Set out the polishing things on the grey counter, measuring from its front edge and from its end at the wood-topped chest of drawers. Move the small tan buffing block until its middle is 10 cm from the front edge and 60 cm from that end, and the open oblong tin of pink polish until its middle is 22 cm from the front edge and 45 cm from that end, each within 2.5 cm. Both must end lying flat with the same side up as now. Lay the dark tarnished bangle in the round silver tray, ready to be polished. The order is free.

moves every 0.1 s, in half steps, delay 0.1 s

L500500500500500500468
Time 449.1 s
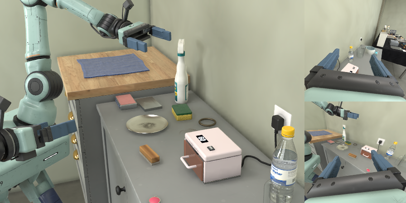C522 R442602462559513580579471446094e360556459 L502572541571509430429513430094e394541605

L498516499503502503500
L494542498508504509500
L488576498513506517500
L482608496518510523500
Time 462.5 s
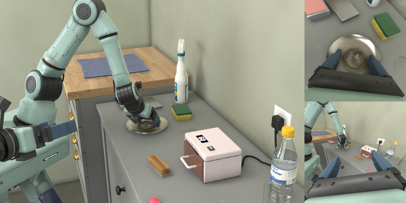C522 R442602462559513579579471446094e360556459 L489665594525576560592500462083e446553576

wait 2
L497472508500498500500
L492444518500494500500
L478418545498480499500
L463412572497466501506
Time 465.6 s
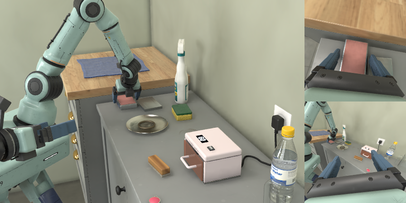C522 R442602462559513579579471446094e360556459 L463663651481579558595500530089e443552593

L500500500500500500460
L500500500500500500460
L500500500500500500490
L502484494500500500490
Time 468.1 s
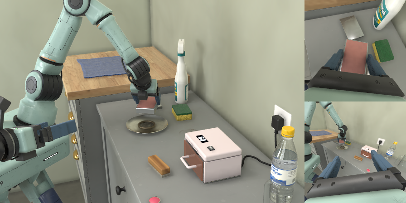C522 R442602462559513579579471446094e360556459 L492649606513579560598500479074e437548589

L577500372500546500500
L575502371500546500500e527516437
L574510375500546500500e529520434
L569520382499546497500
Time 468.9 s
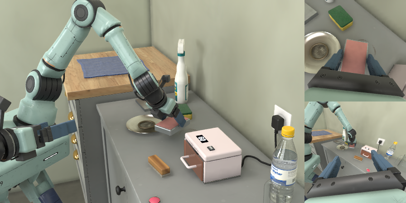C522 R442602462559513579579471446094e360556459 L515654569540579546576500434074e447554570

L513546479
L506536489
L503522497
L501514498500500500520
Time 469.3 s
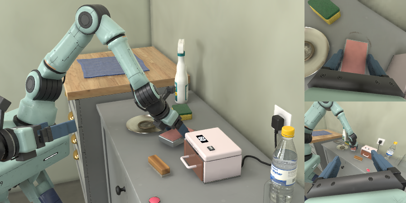C522 R442602462559513579579471446094e360556459 L518661564545579542568500427074e450558565

hold
hold
hold
hold
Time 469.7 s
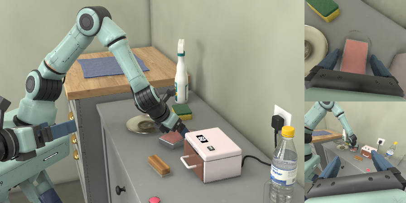C522 R442602462559513579579471446094e360556459 L518663563545579542568500427094e451559564

hold
L493476496
L485450487
L473418474
L460398463
L450390456
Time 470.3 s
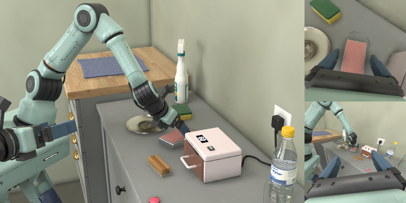C522 R442602462559513580579471446094e360556459 L516655561545579542568500427094e446554568

L443392451
L446408452
L453426459
L469454473
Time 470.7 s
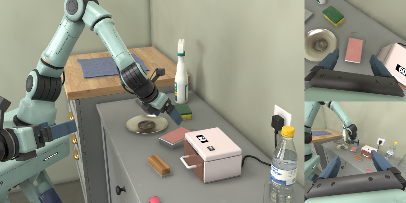C522 R442602462559513580579471446094e360556459 L507639553545579542568500427094e439548574

L484476486
hold
hold
hold
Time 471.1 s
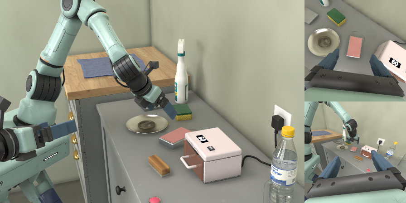C522 R442602462559513580579471446094e360556459 L504634551545579542568500427094e437548575

hold
hold
hold
hold
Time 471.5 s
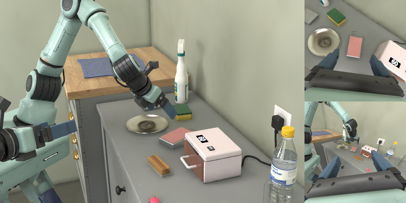C522 R442602462559513579579471446094e360556459 L504634551545579542568500427094e437548575

hold
hold
hold
hold
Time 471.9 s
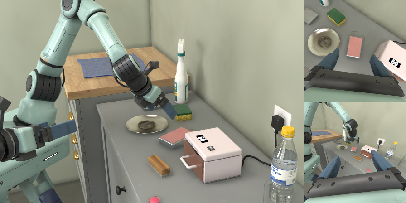C522 R442602462559513579579471446094e360556459 L504634551545579542568500427094e438548575

done
